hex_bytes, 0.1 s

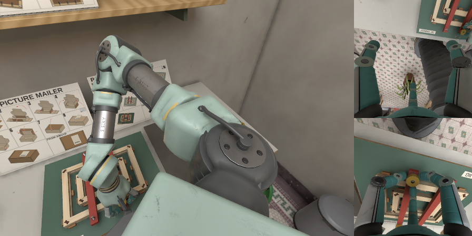R -189 611 207, 0 100 0, -98 0 -20, 35, tips 0 -25 147, 22 13 147, -22 13 147. L -415 338 13, 0 100 0, 42 0 91, 142, tips 0 82 147, 71 -41 147, -71 -41 147. Base. Head -65 44. Camera 684, 0 70 72, 100 0 0

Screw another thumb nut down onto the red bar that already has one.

7FB800801802801819EAA800800800800800800800800800800800800800800800000800800800800800800800800800800800800800800
